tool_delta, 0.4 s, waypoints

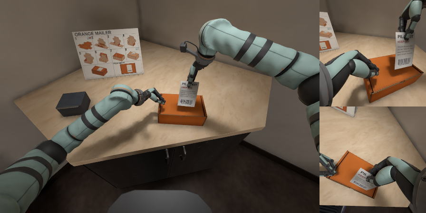R 125 325 418, -25 90 -37, 23 42 88, 0, tips 14 33 104, 20 41 105, 4 43 105. L 15 403 392, 74 67 -6, -7 0 -100, 0, tips 11 -34 105, 18 -40 105, 4 -43 105. Base. Head 0 45. Camera 535, 0 74 67, 100 0 0

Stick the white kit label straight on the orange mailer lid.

R496521528521493501500t502515494i497491495m500496498 L501500501500500500501t501496498i500499500m500501500 B500500500
